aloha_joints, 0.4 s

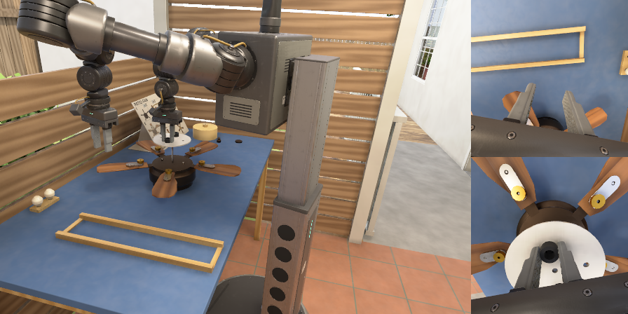R joints 95 -2 -112 97 -68 3 85, 454 2 980, 0 0 -100, 97 24 0, 25. L joints 117 52 -125 126 -70 6 -114, 425 350 1065, 0 0 -100, 100 -8 0, 42. Torso joints 840. Base. Camera -341 984 1436, 40 -83 -39, -89 -46 6
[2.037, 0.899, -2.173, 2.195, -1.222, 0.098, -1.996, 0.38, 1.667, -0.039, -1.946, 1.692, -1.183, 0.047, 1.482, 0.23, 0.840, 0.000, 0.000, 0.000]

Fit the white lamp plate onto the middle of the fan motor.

[2.037, 0.899, -2.173, 2.196, -1.222, 0.098, -1.996, 0.38, 1.653, -0.041, -1.954, 1.683, -1.179, 0.036, 1.475, 0.13, 0.840, 0.000, 0.000, 0.000]
